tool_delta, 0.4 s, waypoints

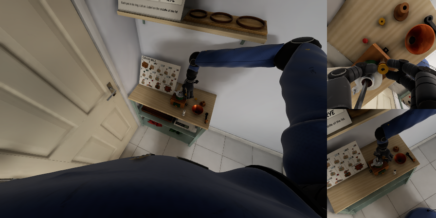R 203 795 627, -1 100 -1, 30 -1 -95, 20, tips 0 -21 158, 15 22 160, -15 21 160. Base. Camera 931, 0 86 52, 100 0 0

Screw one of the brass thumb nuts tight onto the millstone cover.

R499501500501500519480t500513493i500489495m500491495 B500500500
